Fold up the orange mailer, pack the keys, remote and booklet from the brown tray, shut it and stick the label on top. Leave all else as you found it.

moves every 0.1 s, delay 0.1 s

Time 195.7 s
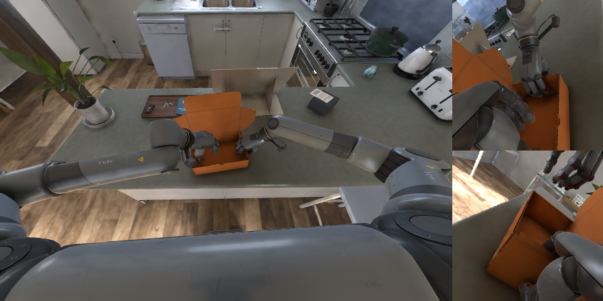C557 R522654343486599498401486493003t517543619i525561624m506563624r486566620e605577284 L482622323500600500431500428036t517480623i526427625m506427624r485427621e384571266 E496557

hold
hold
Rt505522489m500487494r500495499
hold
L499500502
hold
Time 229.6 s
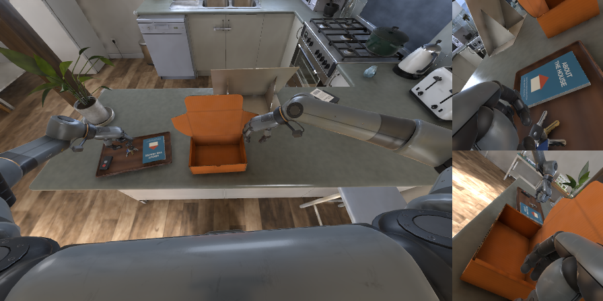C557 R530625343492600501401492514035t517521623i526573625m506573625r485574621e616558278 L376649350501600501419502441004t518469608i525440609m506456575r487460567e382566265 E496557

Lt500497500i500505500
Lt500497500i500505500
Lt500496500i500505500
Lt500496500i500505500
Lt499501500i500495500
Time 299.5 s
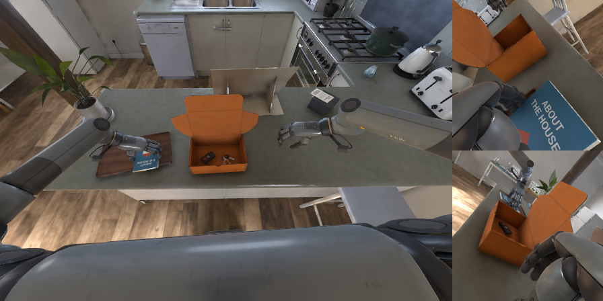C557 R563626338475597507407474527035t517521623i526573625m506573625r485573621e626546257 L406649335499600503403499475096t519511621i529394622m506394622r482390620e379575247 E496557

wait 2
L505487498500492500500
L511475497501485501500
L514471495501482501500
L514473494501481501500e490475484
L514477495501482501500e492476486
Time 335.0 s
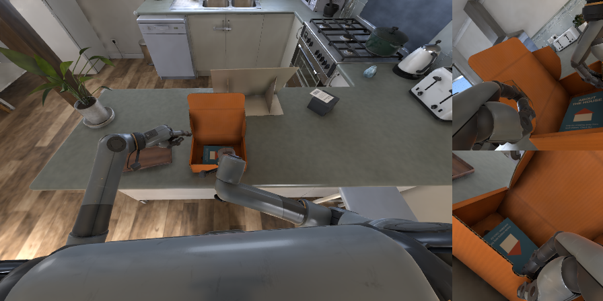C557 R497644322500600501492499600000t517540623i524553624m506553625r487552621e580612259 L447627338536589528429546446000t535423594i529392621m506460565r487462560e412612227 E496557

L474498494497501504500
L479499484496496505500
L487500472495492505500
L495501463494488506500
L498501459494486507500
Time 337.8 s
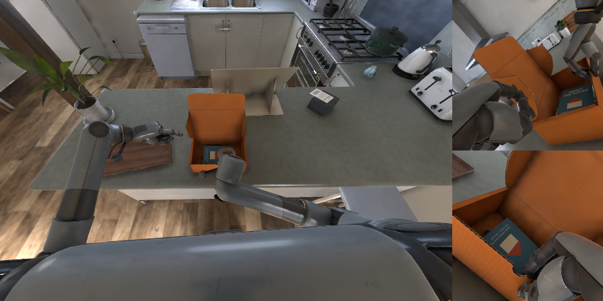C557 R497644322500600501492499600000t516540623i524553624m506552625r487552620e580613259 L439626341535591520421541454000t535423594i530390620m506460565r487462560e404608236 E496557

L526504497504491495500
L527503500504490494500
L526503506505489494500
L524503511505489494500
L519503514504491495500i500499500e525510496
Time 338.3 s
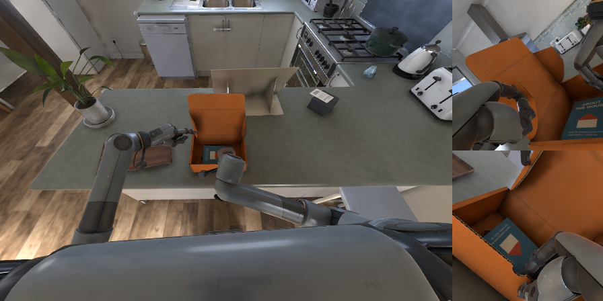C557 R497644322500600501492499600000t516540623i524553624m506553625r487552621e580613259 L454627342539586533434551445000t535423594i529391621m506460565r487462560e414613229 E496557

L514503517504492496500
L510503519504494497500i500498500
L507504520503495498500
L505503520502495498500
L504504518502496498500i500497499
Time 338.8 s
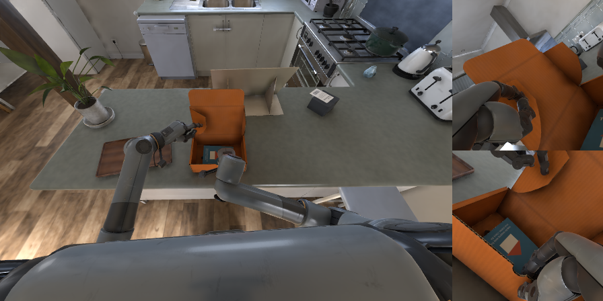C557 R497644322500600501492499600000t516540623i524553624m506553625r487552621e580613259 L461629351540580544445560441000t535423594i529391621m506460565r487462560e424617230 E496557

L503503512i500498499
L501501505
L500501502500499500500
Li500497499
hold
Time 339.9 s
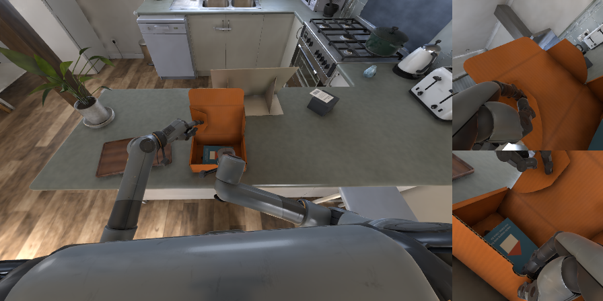C557 R497644322499600501492499600000t516540623i524553624m506553625r487552620e580613259 L461629351540580544446559441000t535423594i530387619m506460565r487462560e425617231 E496557

L482497476494510505500
L476496485494512507500i500499500
L470496493493514508500e472487516
L467496500494512506500i500502501
L467497502495509505500
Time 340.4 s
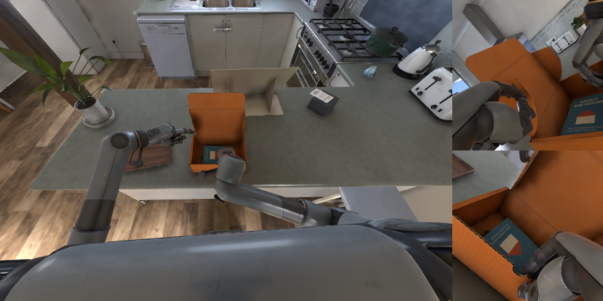C557 R497644322500600501492499600000t516540623i524553624m506553625r487552620e580613259 L448627341538588528428547449000t535423594i530387619m506460565r487462560e411612230 E496557

L470499497496504505500
L475499488496498505500i500501501
L485500474495492505500
L493501463495487506500
L496501459495485507500
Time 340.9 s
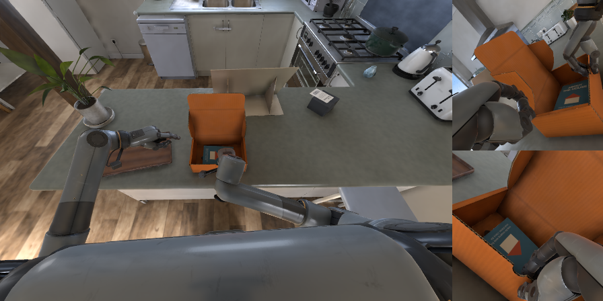C557 R497644322500600501492499600000t516540623i524553624m506553625r487552620e580613259 L436626332529593521426536443000t535423594i530390621m506460565r487462560e404608227 E496557

L497500461494486507500
L498500477496492504500
hold
hold
L500501502
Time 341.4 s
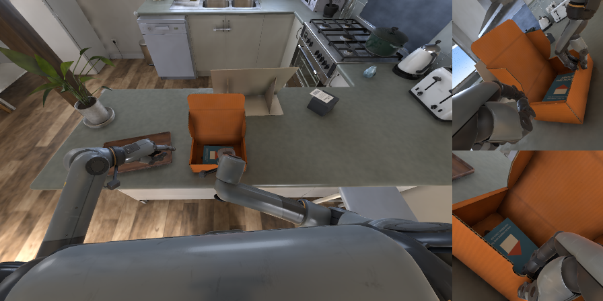C557 R497644322500600501492499600000t516540623i524553624m506553625r487552620e580613259 L434626319518596519434526430000t535423594i530390621m506460565r487462560e406605209 E496557

Rt505529486i499485493m500490495r500496499
R500504499499503500500t501511497i500495498m500497499r500499500
R499500499499505500500t500499500i500501500m500501500r500501500
R499500499499504500500t500499500i500501500
R500497499t500499500i500502500m500501500r500501499
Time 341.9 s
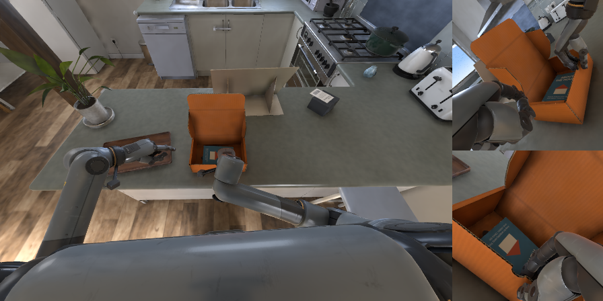C557 R497644321500600500496500600000t516538624i524555624m506554625r487554621e579613258 L434626319518597519434526430000t535423594i530390621m506460565r487462560e406605208 E496557

R500481499t500499500i500502500m500502500r500502499e498499507
R500463500t500495499i501506500m500507499r500505500e495498512
R499454501501499500500t501488499i501512500m500512499r499513500e491498515
R497452502502498500500t501489500i501510501r499510500e488497517
R495450504504497500500t500493500r499508500e487496521
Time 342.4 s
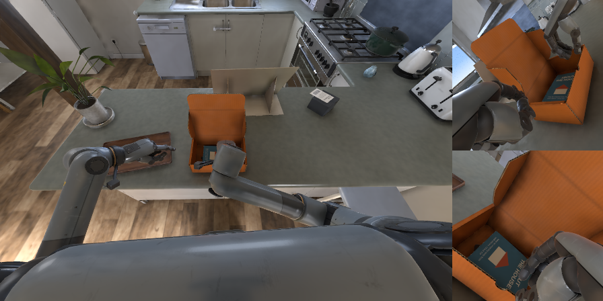C557 R496628322499600501496499600017t517530623i525563624m506563624r486562621e576613262 L434626319518597519434526430000t535423594i530390621m506460565r487462560e406605209 E496557

R494449504506496500500e486494523
R494448504506495500500e485492525
R494447505506495500500
R494449510506495500500
R494453516506496500500 L501502501500501500500
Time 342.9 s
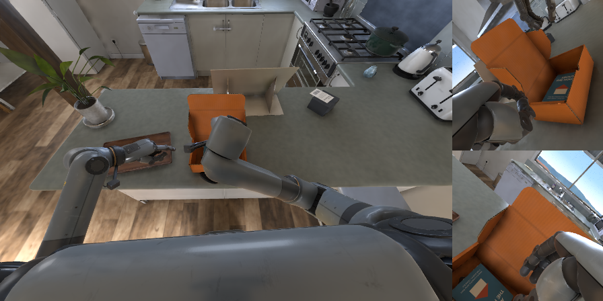C557 R493599324498599512488488599025t516526623i525567625m506567624r486567621e568609275 L434626319518597519434526430000t535423594i530390621m506460565r487462560e406605209 E496557

R496460528506497501500 L506506505499507501500e497502513
R497469539505498501500 L512510510499514502500
R498478547504499501500 L514512513498517502500
R499483550504500501500e499482521 L514513513498517502500
R500485551504500501500 L513517511499515502500
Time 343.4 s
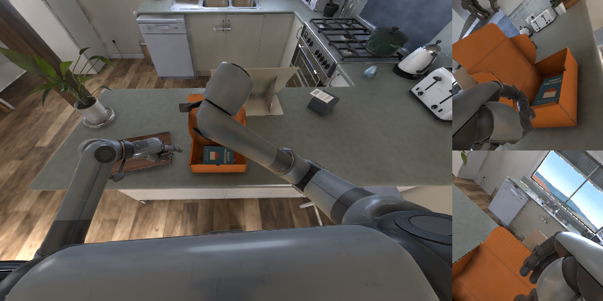C557 R491581344496598521484479596025t516526623i525567625m506567624r486567621e561601289 L439631323519597513420523445000t535423594i530390621m506460565r487462560e403605217 E496557

R500489546504500501500 L512520507499511501500
R500504531 L508521503500506501500
R500520515502500500500 L503520501
R501527504502500500500 L498518500
R501525500 L495515499
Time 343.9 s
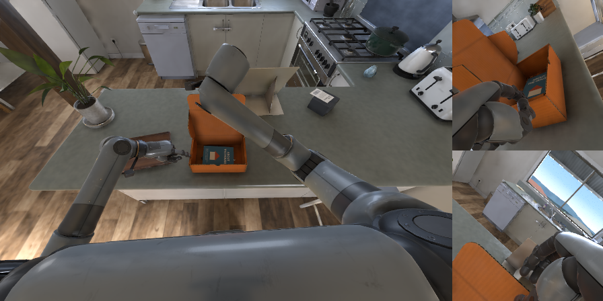C557 R491582361496597525484475595025t516526623i525567625m506567624r486567621e561596294 L443642326518598509412521457000t535423594i530390621m506460565r487462560e402606226 E496557

R500516499 L496510499
hold
Li499507503
Li499508503
Li499509503
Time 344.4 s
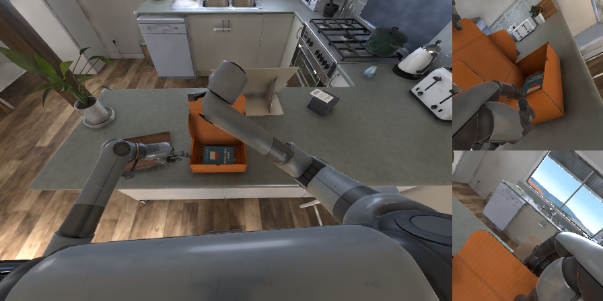C557 R491588361496597526484474595025t516526623i525567625m506567624r486567621e564599291 L442644326521597511413523457000t535423594i530384618m506460565r487462560e403606226 E496557

hold
R500501502
R500501503
Li499509504
Li499510504
Li499511504
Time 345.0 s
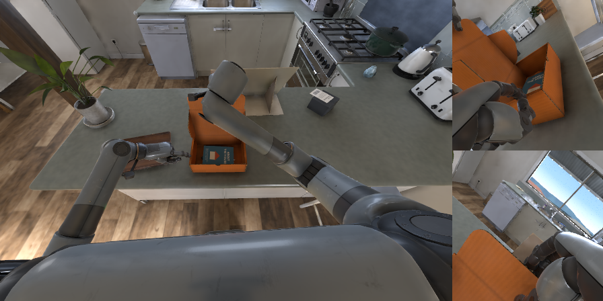C557 R491588362496597526484474595025t516526623i525567625m506567624r486567621e563599291 L442643326521597511413523457000t535423594i530385618m506460565r487462560e402607226 E496557

L499505500i499512505
Rt500504501i499494500m500496501r500496500 Li499513505
Li499513505
Rt500504500i499494499m500495500r500496500 Li498515505
Rt500506500i499493500m500494500r500496500 Li498516505
Rm500494500r500496500 Li498517505
Rt500505500i500495500m500494500r500496500 Li498517505
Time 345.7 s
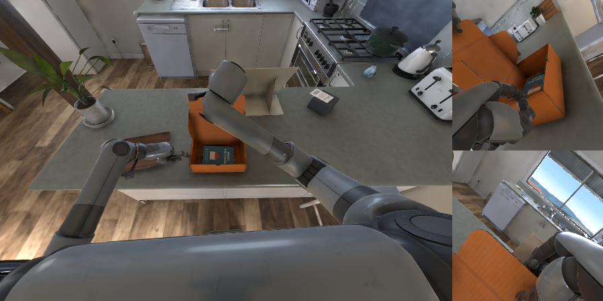C557 R491588362496597526484474595012t516532624i525559625m506561625r486562621e563599291 L442643326521597511413524457000t535423594i530387619m506460565r487462560e402607226 E496557

Rt500505500i499493500m500494500r500496500 L498506499498500503500i498517505
Rt500505500m500494500r500496500 Li498518505
Rt500505500m500495499r500496500
Rt501507497i500494497m500498498r501492500 Li498519506
Rt502515494i499490495m500498497r501491500
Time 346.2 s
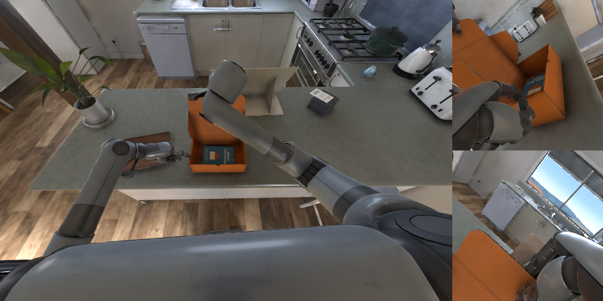C557 R491588362496597525484474595001t516535625i524554626m506552625r487556621e563599291 L442643326522597510413524457000t535423594i530388619m506460565r487462560e402607226 E496557

Rt503520491i499487494m500497497 Li498519506
Rt502519493i499488495 Li498519505
Rm500496499r500497498
Ri499487495r500496498
hold
Li498519505
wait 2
R498499501
Li498520505
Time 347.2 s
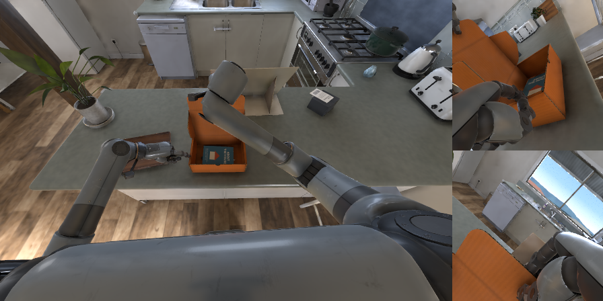C557 R491588362496597525484474595000t517538623i524553625m506552624r487549621e563599291 L442643326522597511413524457000t535423594i530389620m506460565r487462560e402607226 E496557

hold
hold
R500501487505500501500
R500502474509500501500 Li498520504
R500503470511500502500
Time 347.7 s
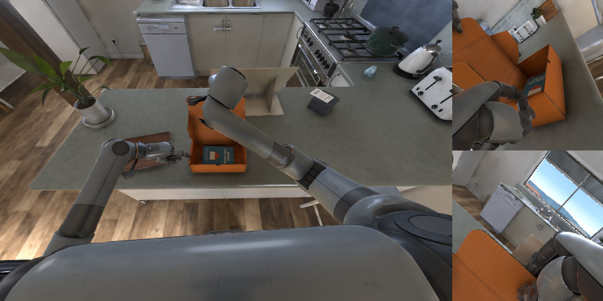C557 R491588358495595530484469594000t516538623i524553625m506552624r487549621e564600289 L442643326522597511413525457000t535423594i530389620m506460565r487462560e402607226 E496557

R500504473512500502500 Li498520504
R500506480514500502500e521508481
R499507488515500503500 Li498520505
R499509492516500503500
R499510496517500503500
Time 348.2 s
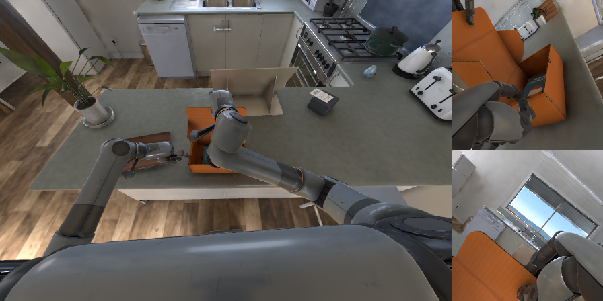C557 R491590348491584554487445583000t516538623i524553625m506552624r487549621e574605279 L442643326522597511413524457000t535423594i530390620m506460565r487462560e402607226 E496557

R498512500517499503500
R498514503516499502500
R498517505516500502500e514499490
R498520507516500503500e512498493 Li498520505
R498523509516500503500
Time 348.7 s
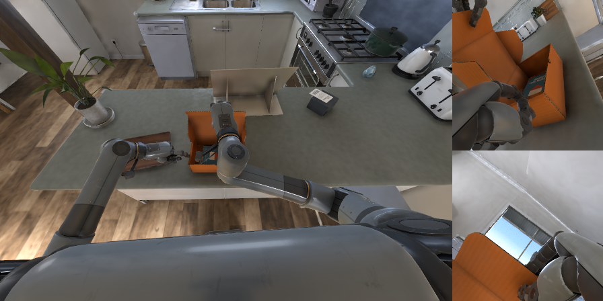C557 R491592347487560579490420560000t516540623i524554625m506553624r487551622e582607272 L442643327522597511413524456000t535423594i529390621m506460565r487462560e402607227 E496557

R498525510516500502500
R497525510516500502500
R497523509516500503500
R498524508516499503500
R498524509516499503500t504518493i499489496m500496498r500495498
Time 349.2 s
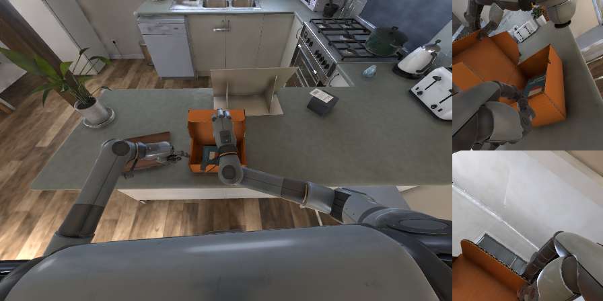C557 R491600350485531594495405530000t515538623i524553625m506553624r487552622e585606271 L442643327522597511413524456000t535423594i529391621m506460565r487462560e402607226 E496557

R498525510515500503500
R498525511514499503500 Li498519504
R498519509507499502500
Rt503517493i499486494m500491496r501491496
hold
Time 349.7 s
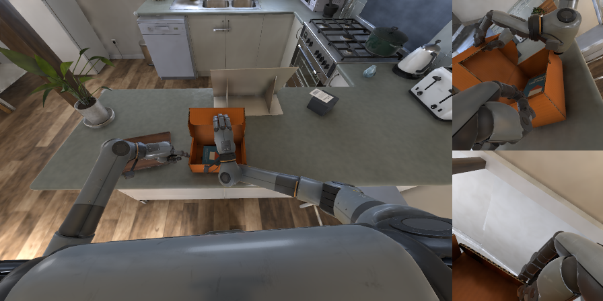C557 R491607353484504599499400504001t516539623i524556626m506558626r487557623e579605276 L442643327522597511413524456000t535423594i529391621m506460565r487462560e402607226 E496557

hold
R498499498489500499500t501508498i499492498m500495498r500494498 Li498518504
R498490492482500498500t500500501i500500501m500500501r500500501
R498484491480500497500t500499500i500501500m500501500r500501500
R498481494480500497500t500499500i500502500m500503500r500502500e510500489
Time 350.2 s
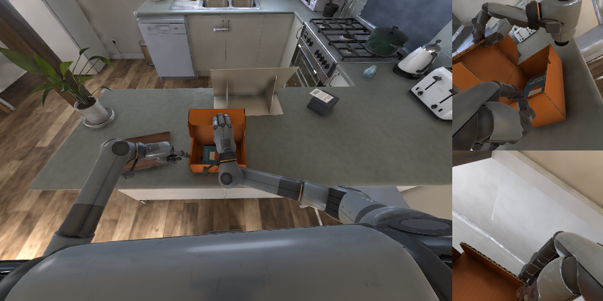C557 R491603349485519597497402519003t516538624i524557627m506558626r487557624e583606272 L442643326522597511413525457000t535423594i529391621m506460565r487462560e402607226 E496557

R498480500481500498500t500498499i500502499m500503499r500503500e505501493 Li498518505
R499482501482500498500t500497500i500503500m500504500r500504500
R499483490485500497500t501491500i501511498m500507499r499511499
R500482477487500497500t501485500i501514498m500511499r499515499
R500484471487499498500t501481500i502516498m500514499r498516498
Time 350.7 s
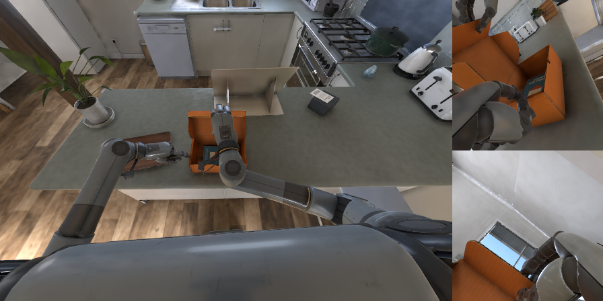C557 R491594344486550585491413549015t516532623i525564625m506564625r486564623e585607267 L442643326522597511413525457000t535423594i530390621m506460565r487462560e402607226 E496557

R499488472486497497500t500481501i501515500m500515500r499509499e497505491 L498508500
R497494478485496496500t500489500r499509499e496503496 L497508500
R497499482484495496500t500495500i500505500e495503498 Li498518504
R496502484484494496500i500501500e494503500
R496501484484494496500
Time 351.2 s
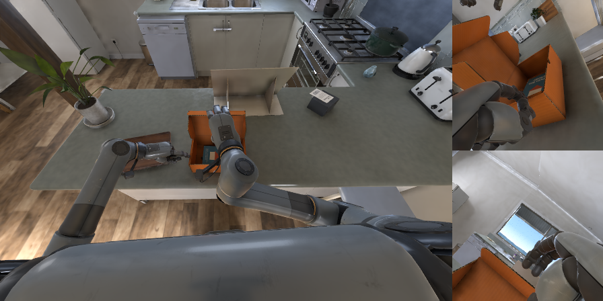C557 R490591330484572567482431570051t517513623i527581625m506581625r484581621e583610263 L442643326522597511413525457000t535423594i530390621m506460565r487462560e402607226 E496557

R496501484484494496500
R496501486486494496500
R497501492491496497500
hold
hold
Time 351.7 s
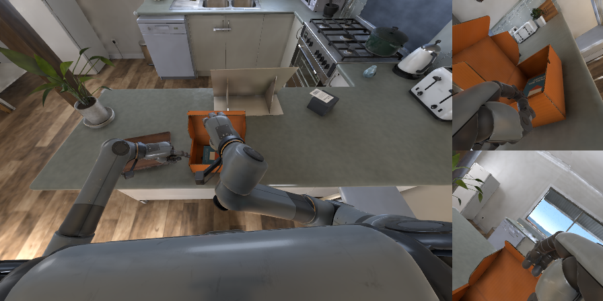C557 R489592322483587547471450581052t517512623i527581625m506581625r484582621e578612264 L442643326522597511413525457000t535423594i530390621m506460565r487462560e402607226 E496557

R500500502
R500498502499500500500
R499488504493500498500
R498478507487499495500
R494477517485498494500
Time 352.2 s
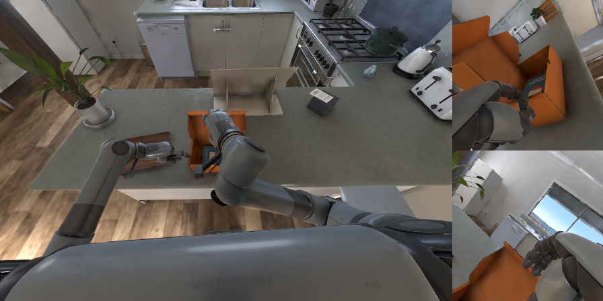C557 R489588322485590541470456585052t517512623i527581625m506581625r484582621e574612266 L442643327522597511413525457000t535423594i529390621m506460565r487462560e402607227 E496557

R491483530487498494500
R490492541490499496500e474485531
R489499548493499498500e491480531
R489502551495499498500e499477531
R489503552495499498500e495478528
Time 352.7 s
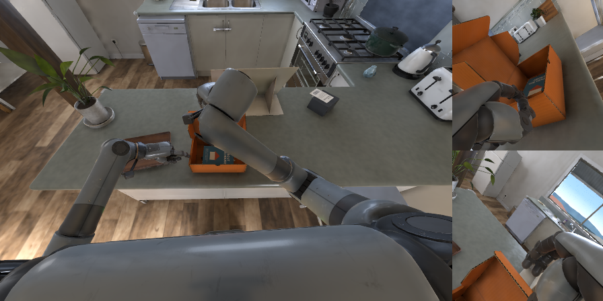C557 R485582340492597521464477590052t517512623i527581625m506581625r484582621e558605284 L442643326522597511413525457000t535423594i530390621m506460565r487462560e402607226 E496557

R488504552495499498500e490480523
R488507546496499498500e494480520
R492516526498500499500e502491508
R497524505e508506494
R500518497r500499500
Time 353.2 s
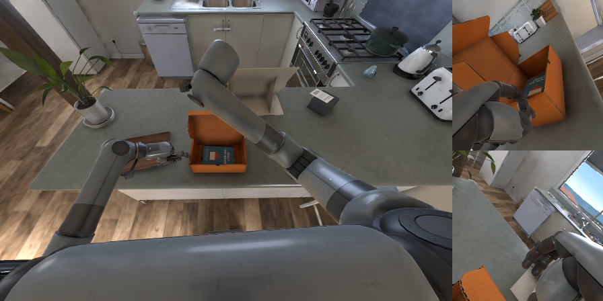C557 R480587360495599512462487591052t517513623i527581625m506581625r484582621e555595296 L443643326522597511413525457000t535423594i530390620m506460565r487462560e403607226 E496557

R500507499
R499503501500500500500
hold
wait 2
R499502502
R499503503
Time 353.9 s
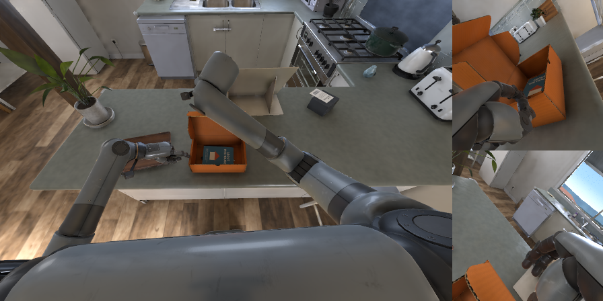C557 R480590359495599513462486591052t517513623i527581625m506581625r484581621e557597294 L442643326522597511413525457000t535423594i530390621m506460565r487462560e402607226 E496557

hold
Rt500499501
hold
hold
R499506492498500499500
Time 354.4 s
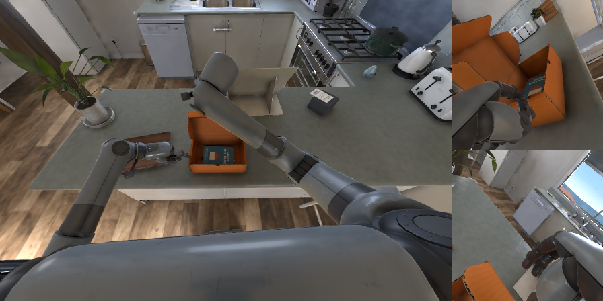C557 R480591359495599513462486591052t517512624i527581625m506581625r484581621e557597294 L442643326522597511413525457000t535423594i530390621m506460565r487462560e402607226 E496557

R499511482496500499500
R499513478495500498500
R499513478495500498500t501500499
R499514479495500498500
R499516480494500497500
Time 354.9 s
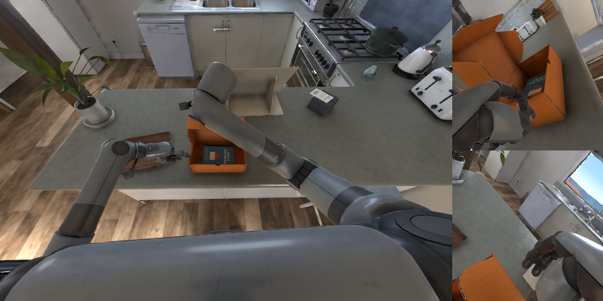C557 R480596350497600507462493592051t517513624i527581625m506581625r484581621e557600290 L442643326522597511413525457000t535423594i530390621m506460565r487462560e402607226 E496557

R499517480493500497500t500498500
R498518481493500497500
R499521482493500497500t500498500
R499522484494500497500t500499500
R499521484494500497500e506503496
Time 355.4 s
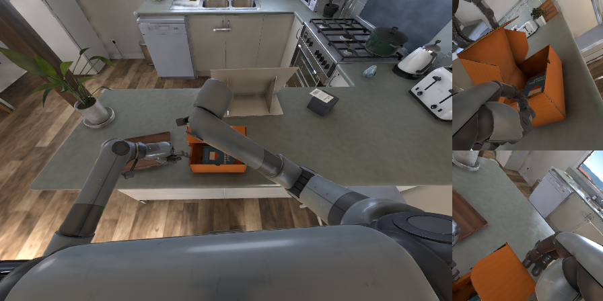C557 R480604338502600495462505592053t517512623i527582625m506581625r484581621e557604285 L442643326522597511413525457000t535423594i530390621m506460565r487462560e402607226 E496557

R499522485494500498500i500498500e508502496
R500522488500500500500t500501500
R500523490507500503500
R500521496513499505500i500498500
R500518503516499507500t500502500
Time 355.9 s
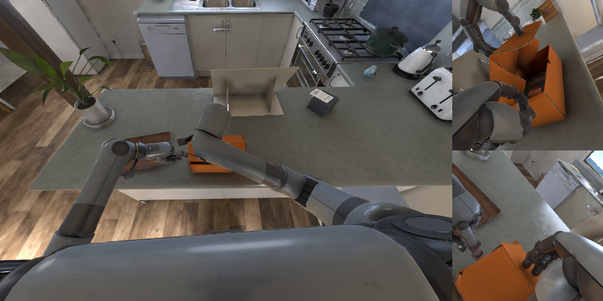C557 R480616330502600495462506592054t517511623i527581625m506581625r484581621e563608279 L442643326522597511413525457000t535423594i530390620m506460565r487462560e402607226 E496557

R501515509518500508500t499503500
R501513512517500507500
R500509510510500504500t499505500i500501500
R500505506504500501500
Rt499506500
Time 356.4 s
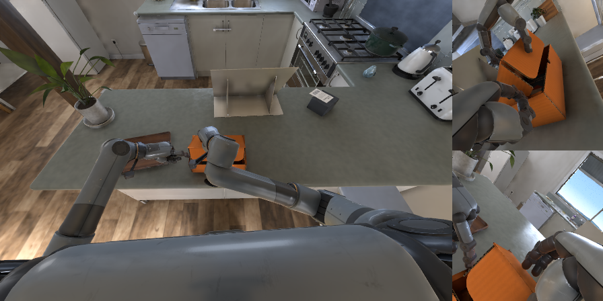C557 R480622333491597521463477590055t517509623i527580625m506581625r484581621e573610271 L442643327522597511413524457000t535423594i530390621m506460565r487462560e402607227 E496557

R499502505t499507500
R499503504501500501500
R500507501505500502500t499508500 Li498519505
R501513497509500504500
R501516496511500504500t500508500
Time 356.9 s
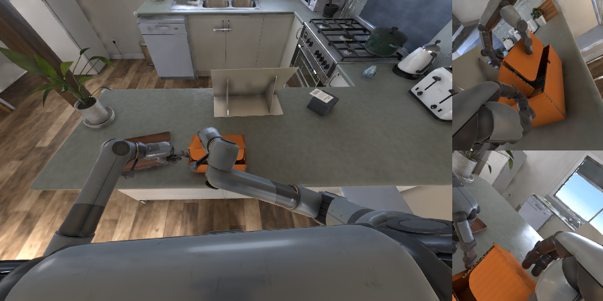C557 R480623332490596524463473589054t516510623i527581625m506581625r484581621e575611269 L442643327522597511413525457000t535423594i530390621m506460565r487462560e402607227 E496557

R501516495511500504500
R501517495512500505500
R501516496511500505500e512501483
R500511498506499502500t500504500
Rt500503500i500498500
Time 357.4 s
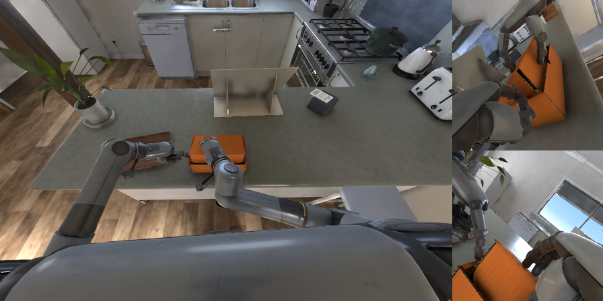C557 R481631329482588543467453582051t517514624i527582625m506581625r484581621e582612258 L442643327522597511413525457000t535423594i530390621m506460565r487462560e402607227 E496557

R499502503501500500500
Rt500502500i500497500
hold
R499501503499500500500t500502500i500497500
R497501501494500498500t500502500i500496500 Li498518504
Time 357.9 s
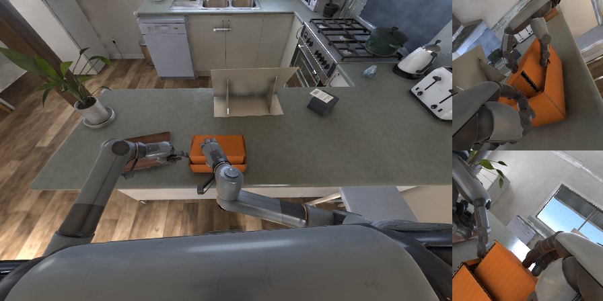C557 R481632328481587545466452581051t517514624i527582625m506581625r484581621e582612257 L442643327522597511413525457000t535423594i530390621m506460565r487462560e402607227 E496557

R496501498489500495500t500502500
R495503497487500494500
R496506497486500494500 L496506500
R497507498486500494500t500499500 L494492500
R498508499486499494500 L493476501499501504500
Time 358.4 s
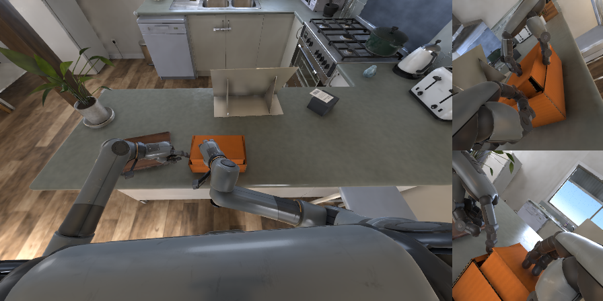C557 R480633326488595528464470588049t517515624i527581625m506581625r484581621e577613261 L442643326522597510413525457000t535423594i529390621m506460565r487462560e402607226 E496557

R498509499488499495500t500498500 L500464507499503503500i500499500
R499509498490500496500 L507461513499505503500i501491498
R501508499494500497500t500499500 L513462519499506503500i501489498
R501506500i500502500 L515465520499506503500i501488497e498493539
Rm500499500 L510479513
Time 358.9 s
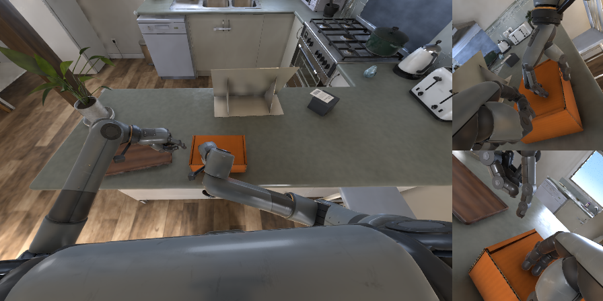C557 R479637324496600508462491592050t517513624i526578625m506582625r484581621e572613264 L444625331518598508409519462000t535423594i529398623m506460565r487462560e398603237 E496557

R501505500i500503500m500499500
L500500500500500500500
Ri500503500
R501502501t500503500i500498500m500497500r500497500 L500500501
R501490501t500505500i500495500m500492500r500495500e499498506
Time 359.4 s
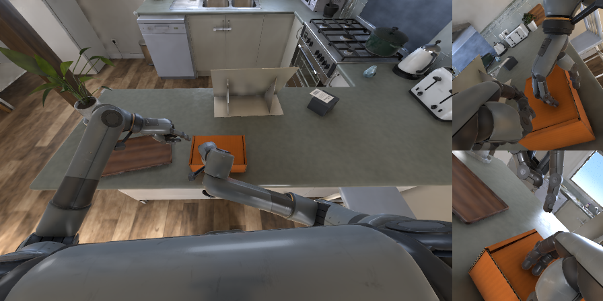C557 R479638325496600509461490592051t517513624i527580625m506582624r484581621e573613264 L446620335516598506408517465000t535423594i530390621m506460565r487462560e398602244 E496557

R503476501500501500500m500490500r500495500e499497509
R512468502502501501500t500505500i500495500m500496500r500495500
R524469503504502501500t500504500i500497500m500497500r500496500
R538477505507503502500t501509499i500495500
R548483507509503503500t500501499i500499500
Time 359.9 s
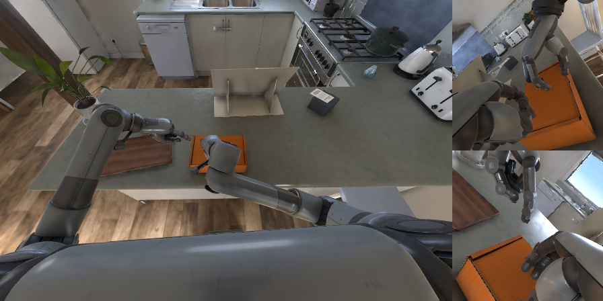C557 R485626325496599511463488592038t517519624i526574625m506574624r485574621e576612265 L446620334516598506408518465000t535423594i530390621m506460565r487462560e398602243 E496557

R552486507509503503500t500508499i500495500m500498500
R552487507509504503500t499497500i500501500m500500501e546482470
R552488508510504503500
R551487508510503503500m500501500
R551487507509503503500
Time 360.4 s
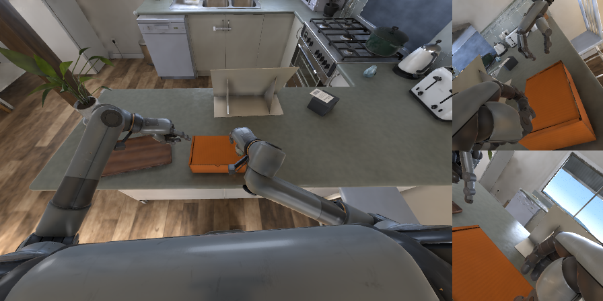C557 R512618330491595529470470591033t517523623i526571625m506573625r485573621e599604250 L446620334516598506408518465000t535423594i530390621m506460565r487462560e398602243 E496557

R547488506509503503500
R529493504506503502500
R509498501
hold
R499501501500500499500
